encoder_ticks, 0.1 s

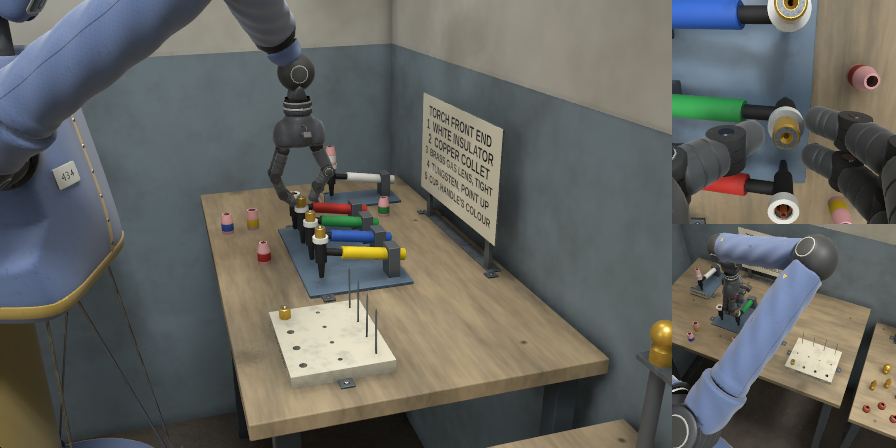R joints 126 8 -109 114 -64 27 1, 585 130 138, 0 -1 -100, -96 -26 0, 28, tips 0 -26 177, 15 24 177, -15 25 178. Torso joints 537. Base. Camera 731 -1221 611, -5 93 -37, 100 4 -2
3481,2135,812,3345,1323,2356,2064,28,0,-26,177,15,24,177,-15,25,178,537,0,0,2048

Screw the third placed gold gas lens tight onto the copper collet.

3502,2129,788,3349,1356,2362,1795,28,0,-26,176,15,25,177,-15,25,178,537,0,0,2048
